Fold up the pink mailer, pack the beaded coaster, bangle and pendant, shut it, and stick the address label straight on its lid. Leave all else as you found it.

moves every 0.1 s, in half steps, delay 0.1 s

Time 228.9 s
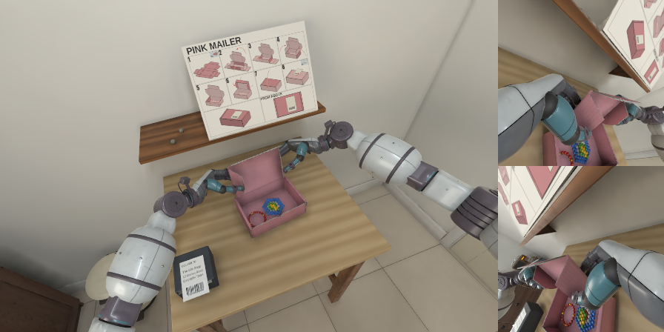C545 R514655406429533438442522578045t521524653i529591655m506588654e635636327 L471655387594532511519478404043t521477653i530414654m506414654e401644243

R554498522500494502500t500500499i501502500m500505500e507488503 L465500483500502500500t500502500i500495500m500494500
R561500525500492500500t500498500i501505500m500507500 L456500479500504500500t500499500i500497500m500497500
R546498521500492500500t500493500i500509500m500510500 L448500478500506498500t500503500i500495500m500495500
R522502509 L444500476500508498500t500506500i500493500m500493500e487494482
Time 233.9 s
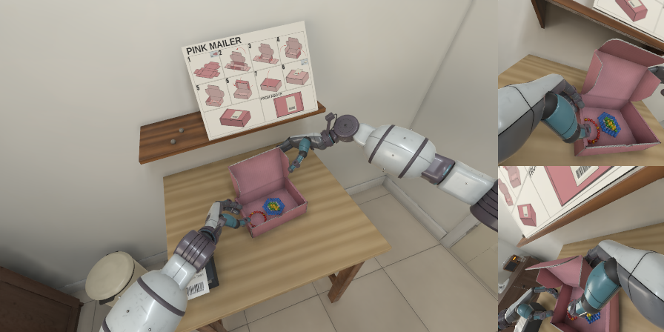C545 R514646400430540441448528581084t521506653i530611655m506611654e643628327 L473670362568565535551493414040t524471653i531411654m506411654e390642221

R487466457532500475500t500498500i500501500m500501500
R482470460530498469500
R474478462525498466500t500498500m500501500 Lt498502500
R472484464521498464500t500498500i500501500
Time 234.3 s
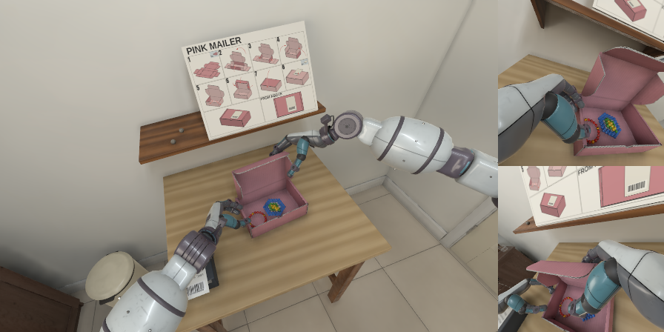C545 R512640391440564453453519586087t521505653i530612655m506613654e650618327 L474670362568565535550493414042t523472653i531410654m506410654e390642220

R470486464520498462500t500498500i500501500m500501500e474446530 L500512500
R466490465518498461500t500498500i500501500
R462492465518498459500t500498500i500502500m500501500 Li499499501
R458498466515496457500
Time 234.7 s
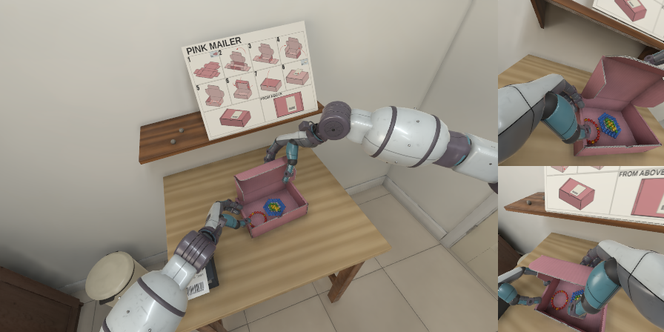C545 R506639384460584463457518589090t521503653i530613655m506615654e645607333 L474670362568565535550493414042t523473653i531410654m506410654e390642221

R459500468512496458500t500498500i500502500m501501500
R468504475499496466500t500498500i500502500
R477506483486498474500t500498500m501501500
R489510492473498480500t500497500i500503500m500502500e443478521
